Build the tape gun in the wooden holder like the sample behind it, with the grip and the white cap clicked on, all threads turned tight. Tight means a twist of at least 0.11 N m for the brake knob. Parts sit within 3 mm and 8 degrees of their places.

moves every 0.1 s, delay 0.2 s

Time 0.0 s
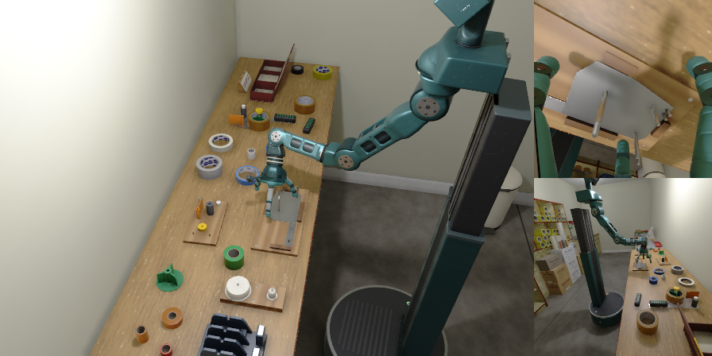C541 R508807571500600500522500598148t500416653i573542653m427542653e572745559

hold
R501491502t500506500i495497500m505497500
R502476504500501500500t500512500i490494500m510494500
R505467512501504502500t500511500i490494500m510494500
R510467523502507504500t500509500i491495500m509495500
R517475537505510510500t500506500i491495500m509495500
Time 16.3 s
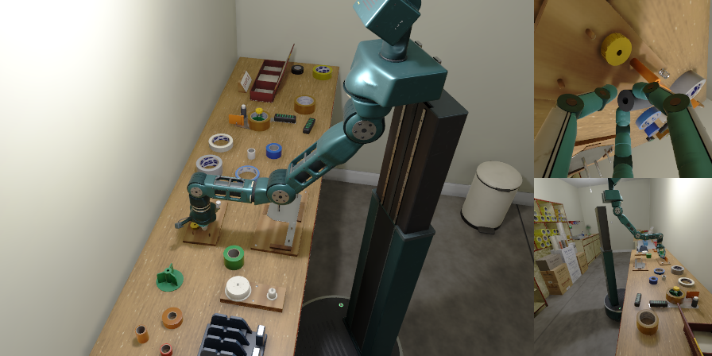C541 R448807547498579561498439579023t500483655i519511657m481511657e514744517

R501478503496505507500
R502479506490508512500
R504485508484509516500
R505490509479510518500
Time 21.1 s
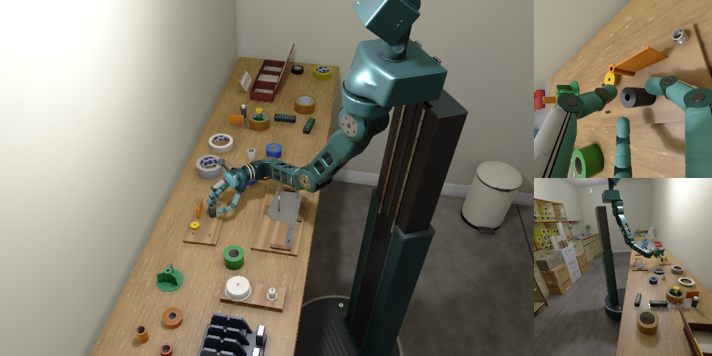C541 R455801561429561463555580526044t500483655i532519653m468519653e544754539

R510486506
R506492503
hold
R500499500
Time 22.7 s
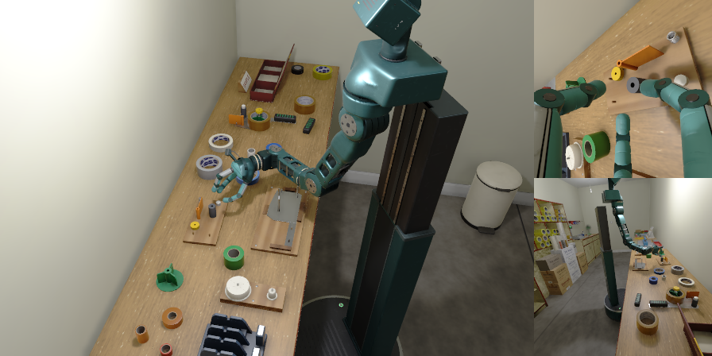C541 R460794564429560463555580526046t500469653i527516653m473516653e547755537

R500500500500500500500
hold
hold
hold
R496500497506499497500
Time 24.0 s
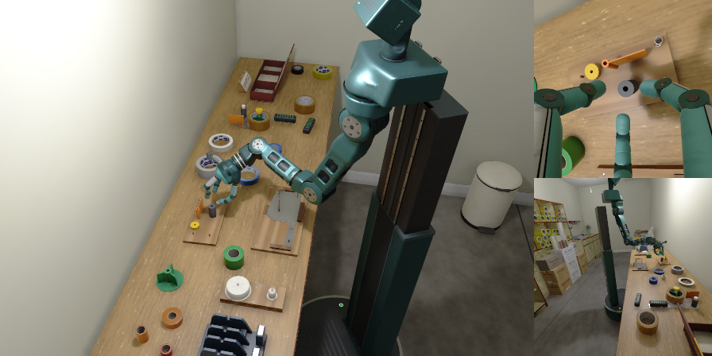C541 R455794560459591499575535556046t500469653i527516653m473516653e542756529

R493506496509498492500
R497505498
R500502500501499499500
hold
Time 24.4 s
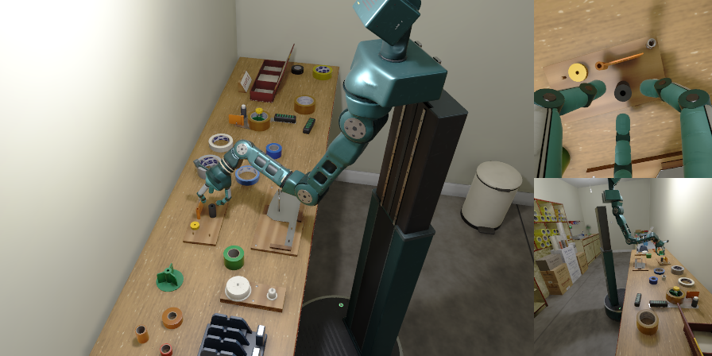C541 R452796559471595513577516561046t500469653i527516653m473516653e538755528

R500499500
R500501500
R500510499
R500519499
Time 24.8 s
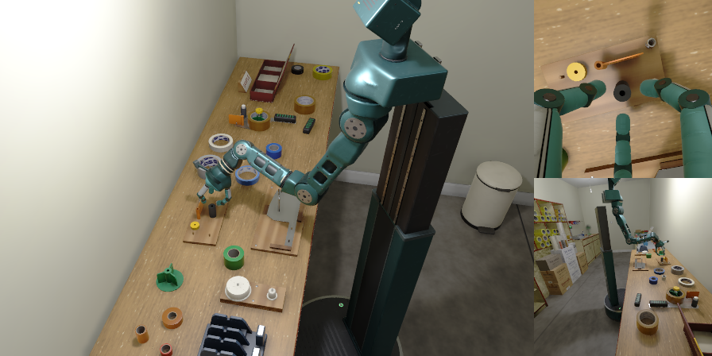C541 R452796559471595513577516562046t500469653i527516653m473516653e538755528

R500523499
R500522500
R500519500
R500515500
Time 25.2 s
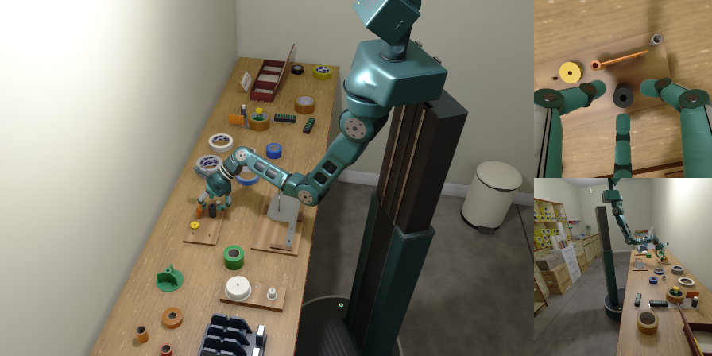C541 R452805559471595512577516562046t500469653i527516653m473516653e538756527

R501508500
hold
R500500500
hold
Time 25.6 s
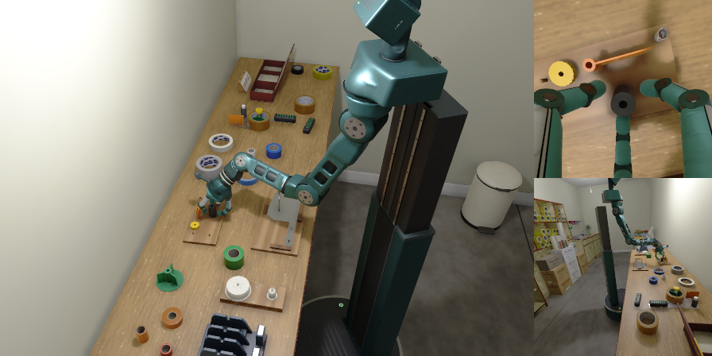C541 R452809559471595512577516562046t500469653i527516653m473516653e539756527

Rt500503500i497498500m503498500
Rt500509500i492495500m508495500
Rt500512500i489493500m511493500
Rt500507500i494497499m505497499
Rt500504498i493496497m507496497
Rt500507497i490494495m510494495
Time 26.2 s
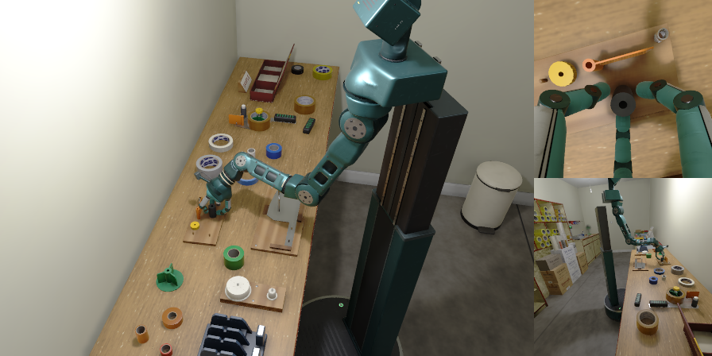C541 R452809559471595512577516562031t500476653i521512653m479512653e539756527

R500498500t500509496i488493494m512493494
R501486500i489494495m511494495
R504472501500501500500
R515464504500502500500i490494496
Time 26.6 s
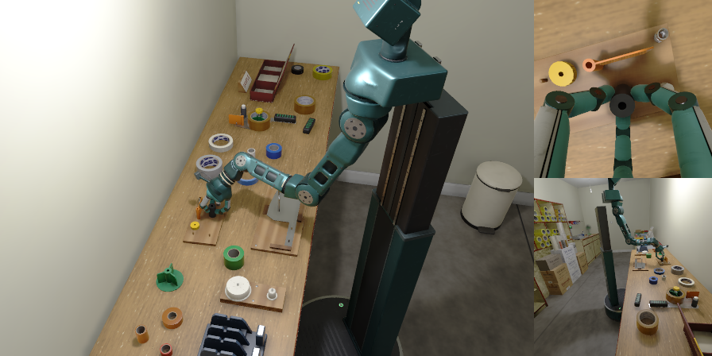C541 R452808559471595512577516562022t500481651i516509651m483510652e539756527

R527463508500504500500
R538468512500506500500
R546477514500507500500
R550485516501509500500
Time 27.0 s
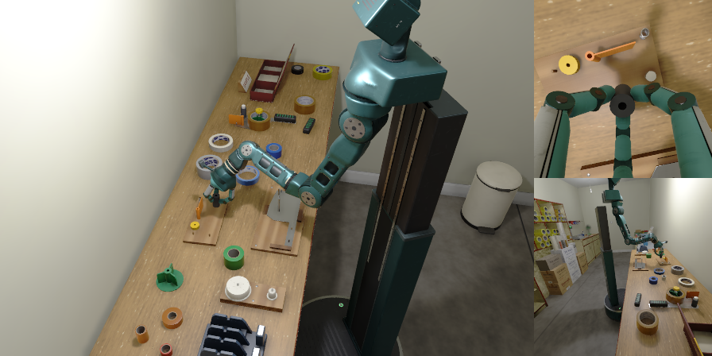C541 R458795561471595514579516559022t500481651i516509652m483510652e542757527

R552491516501510500500
R553495516500511499500
R553498517500512498500
R553500517500513498500
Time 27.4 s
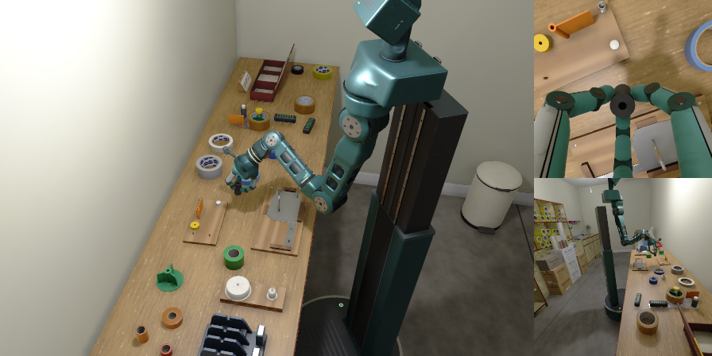C541 R482787568472594518587516547022t500481651i516509652m483510652e557761521

R553501517500514498500
R553502517501515498500
R553502517501515498500
R552504517500516499500
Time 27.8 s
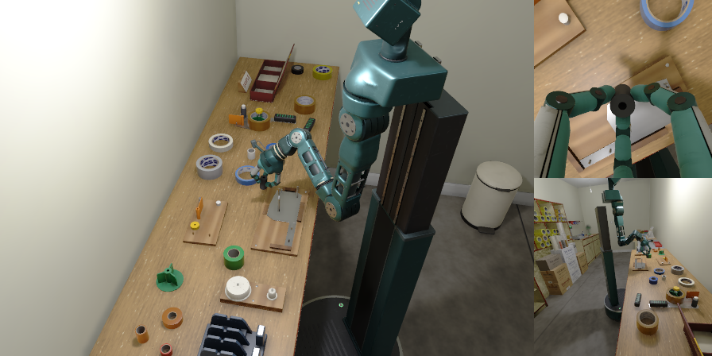C541 R503787575477595522594515532022t500481651i516509652m483510652e563762515

R549506516500516501500
R539509512500513501500
R526510508500509501500
R513509505
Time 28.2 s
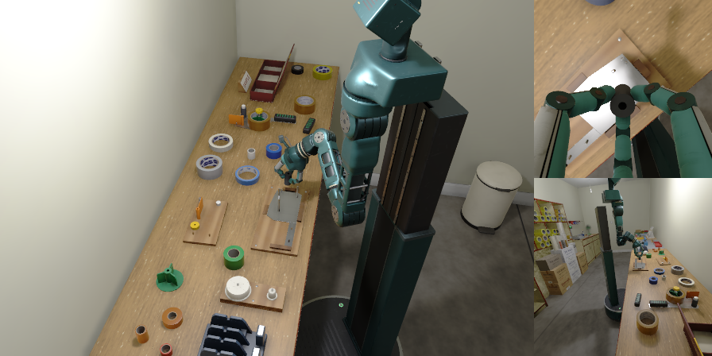C541 R525788582483595527598515510022t500481651i516509652m483510652e566762509

R504505502
R500502501
hold
hold
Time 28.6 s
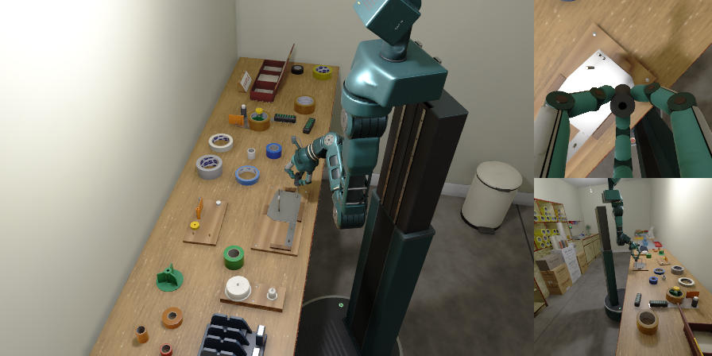C541 R532791584484595528599516502022t500481651i516509652m483510652e566762506

hold
R500502500497500498500
R499503501495500497500
R499505502496501498500
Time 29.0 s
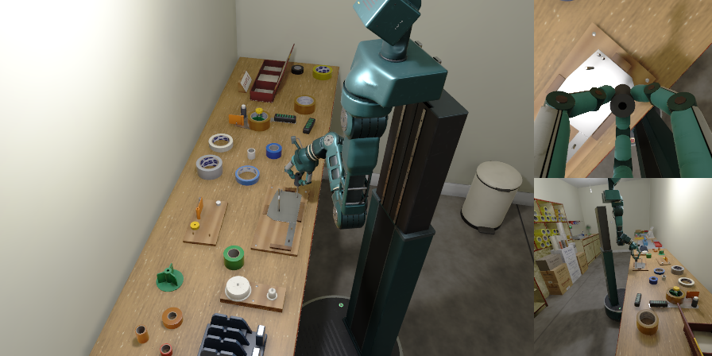C541 R532792584485595527599515502022t500481651i516509652m483510652e566762507

R500508501
R500510500
R500511499
R500515499
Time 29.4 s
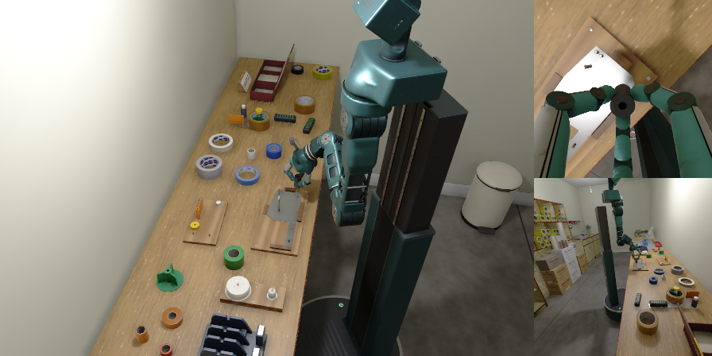C541 R532795585487596523599513501022t500481651i516509652m483510652e566762509

R500520499
R500523500
R500521500
R500516500
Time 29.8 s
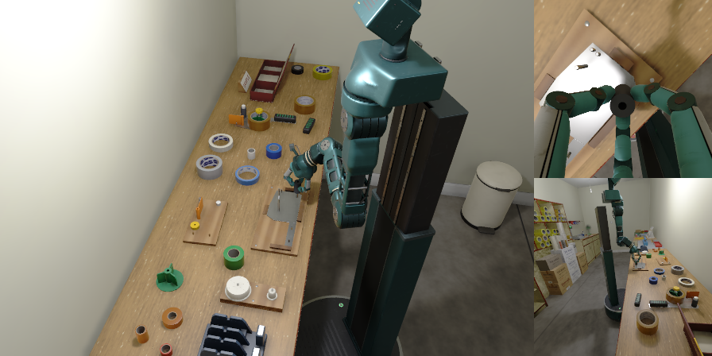C541 R532802584487596523599513501022t500481651i516509652m483510652e566762507

R500510500t500507498i490493495m510493496
R500505500m510493496
Rm510493495
Rm510493494
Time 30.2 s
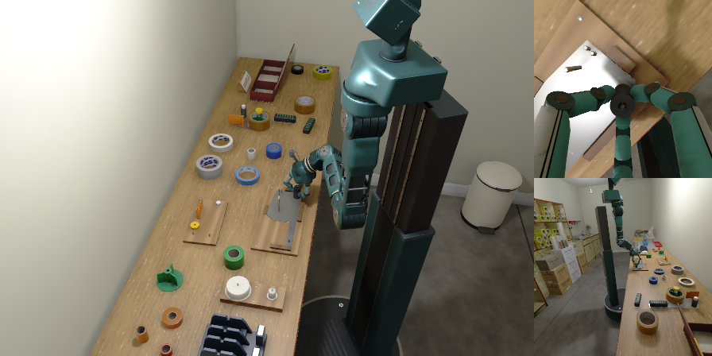C541 R532808584487596523599513501022t500481652i516509652m483510652e566762506

Rm510493494
Rt500505498i492495496m508494496
R500500500500499500500t500502499i497498499m503498499
Rt500499500i501500500m499500500
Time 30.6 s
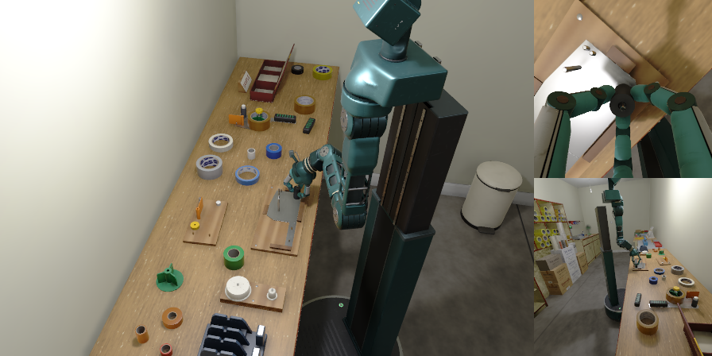C541 R532809584487596523599513501022t500481652i516509652m483510652e566762506

Rt500499500i501501500m499501500
R500497500t500498500i502501500m498501500
R500485500t500498500i502501500m498501500
R499473500t500494500i505503500m495503500
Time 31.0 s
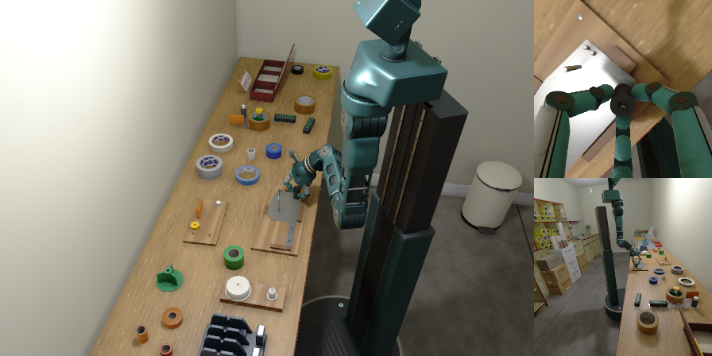C541 R532808584487596523599513501026t500479652i518511652m481511653e566762506

R496471502501494498500t500492500i507504500m493504500
R491476505502486496500
R485483509504477495500
R480489512505471494500
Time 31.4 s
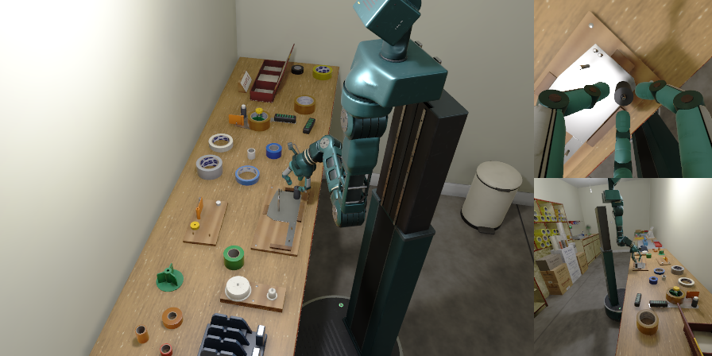C541 R531798585487596524599511508038t500472652i523513652m476514652e566762509

R476495514507469494500
R474497516509469494500
R472499518511469495500
R471500520513469496500
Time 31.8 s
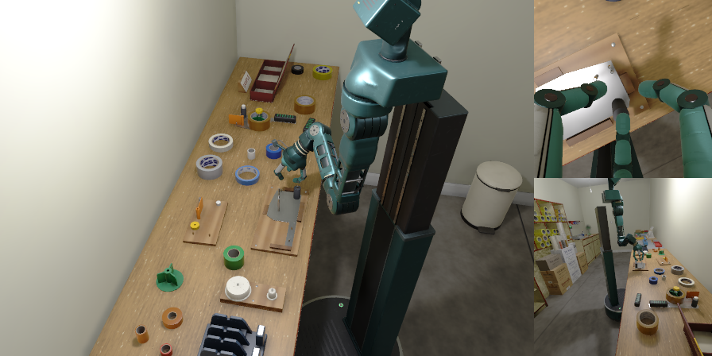C541 R522794590485595527587500549043t500470652i526515652m474515653e563761522

R469500521515470497500
R466500523516471497500
R464500524517472496500
R462500524517472495500
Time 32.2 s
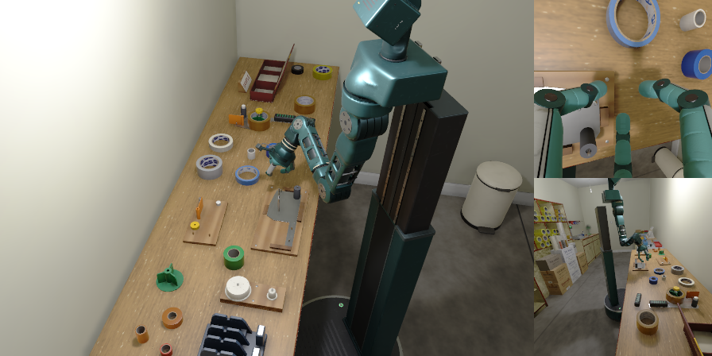C541 R508794600476590538557481580043t500470652i526515652m474515653e557758533

R464500519516472494500
R467500513515473493500
R471500506514473491500
R473499501514473489500
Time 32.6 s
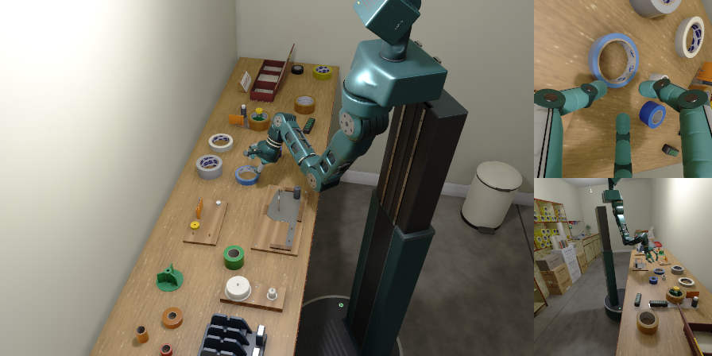C541 R491794610465581547512455588043t500470652i526515652m474515653e546753543

R475499497514473489500
R476499495514473489500
R479500491514473488500
R481500488514473487500
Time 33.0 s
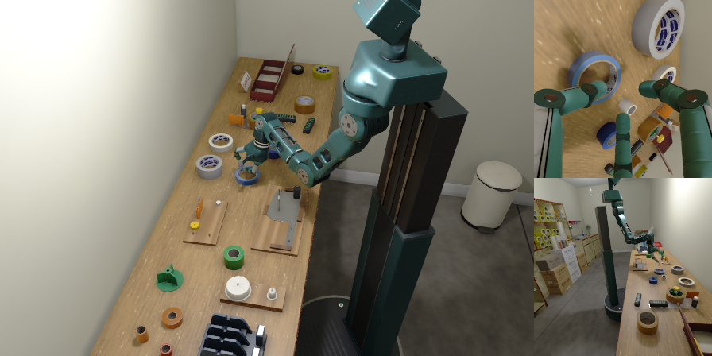C541 R481794609459578548475440576043t500470652i526515652m474515653e540751544

R484500485513473487500
R487499483512473487500
R489500481512473486500
R490500480511473485500
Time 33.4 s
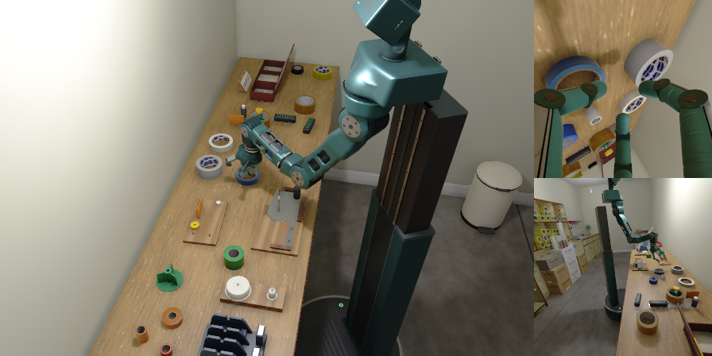C541 R472794604455577545437436545043t500470652i526515652m474515653e535750541

R491500479511473485500
R493499478510473485500
R493500478510473485500
R493500479509472486500
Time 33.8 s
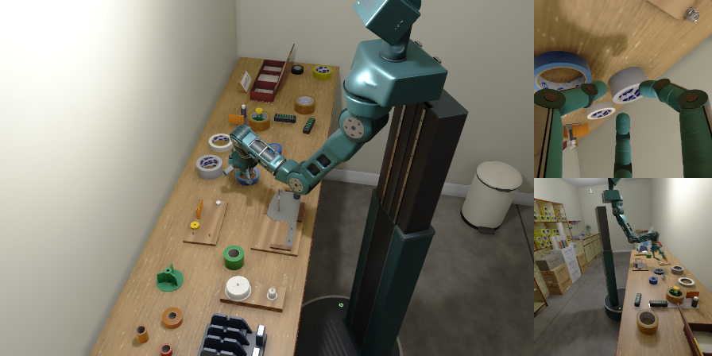C541 R468794594455580539413452498043t500470652i526515652m474515653e532751534

R493500479509472486500
R493500480509472486500
R492500480509471487500
R492500481508471487500
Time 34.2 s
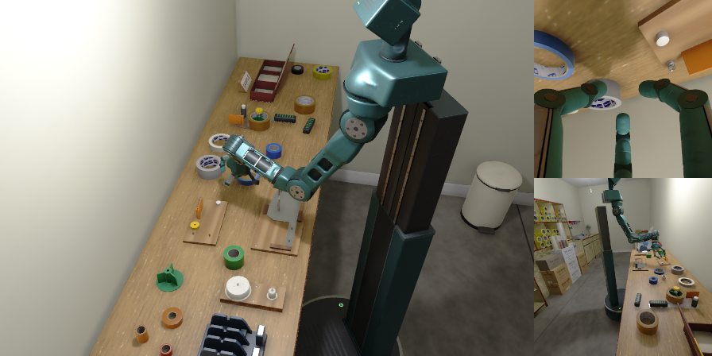C541 R465794585458585531414474456043t500470652i526515652m474515653e532753528

R490500482508470488500
R489500483508470489500
R489501484508470489500
R488500484509470490500
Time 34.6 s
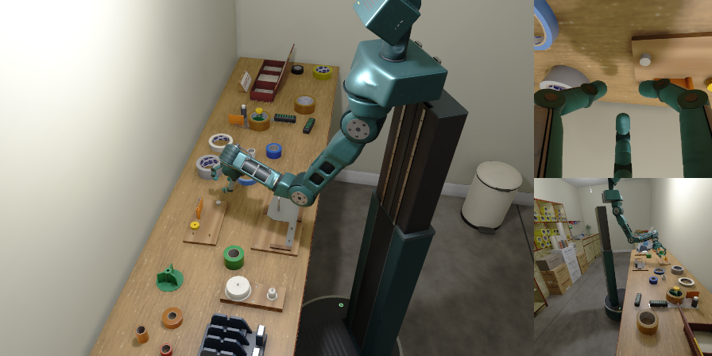C541 R462794578461589525436493424043t500470652i526515652m474515653e532754525

R486500484508469490500
R485501485507469490500
R484501486505470488500
R484501486503470487500
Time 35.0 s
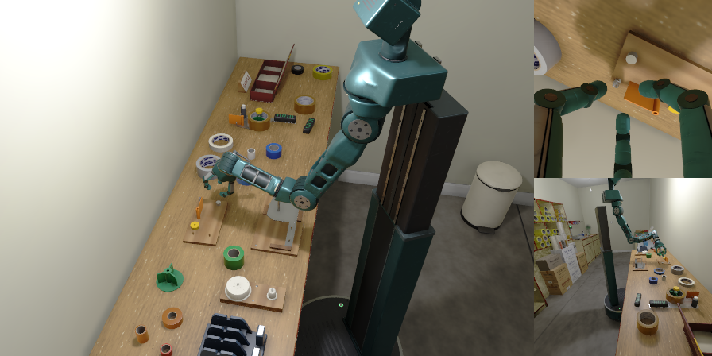C541 R456794570466592519477511403043t500470652i526515652m474515653e533755522

R483501487501470486500
R482501487500470485500
R482501487499470485500
R483501487498470486500
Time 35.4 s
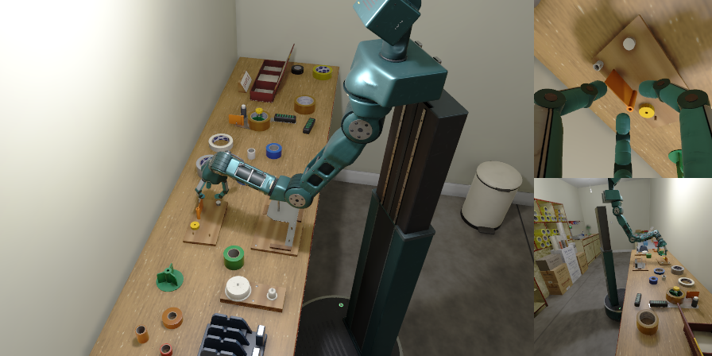C541 R448795563481598508530514406043t500470652i526515652m474515653e526751522

R483502487498470488500
R484503487498471491500
R488506489498477495500
R493508493499485498500
